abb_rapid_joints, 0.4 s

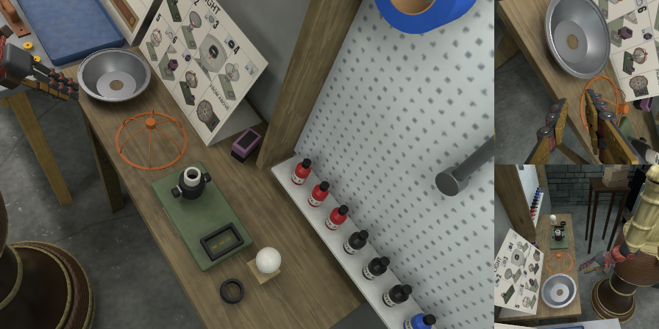R joints -59 12 46 125 -130 43 -74, 359 263 1026, 65 7 -76, 76 -13 64, 26. Torso joints 418. Base. Camera 514 -492 1896, 25 47 -85, 96 -22 15
MoveAbsJ [-58.6,12.2,45.5,125.0,-130.0,42.7,-74.3], vmax, fine, tool0;
g_MoveTo 26.4;
Set_torso [417.6];
Set_base [0.0,0.0,0.0];

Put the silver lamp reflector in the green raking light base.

MoveAbsJ [-61.0,19.4,45.5,118.5,-139.0,43.0,-86.3], vmax, fine, tool0;
Set_base [0.3,-0.1,0.0];
